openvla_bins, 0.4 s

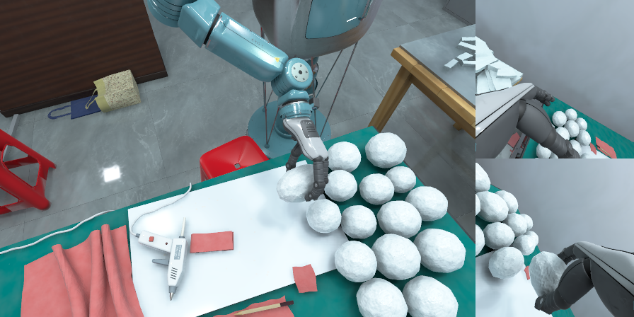R 137 52 578, -17 87 46, 41 48 -77, 71, tips 16 4 124, 21 90 125, 4 90 126. L 515 -197 490, -71 70 2, -69 -71 15, 96, tips 15 12 123, 21 -106 124, 4 -106 125. Camera 677, -3 -56 -83

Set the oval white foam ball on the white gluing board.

93 144 153 130 154 165 185 128 128 128 128 128 128 128 129 128 128 128 128 128 128 128 255 128 128 128 128 128 128 128 128 128
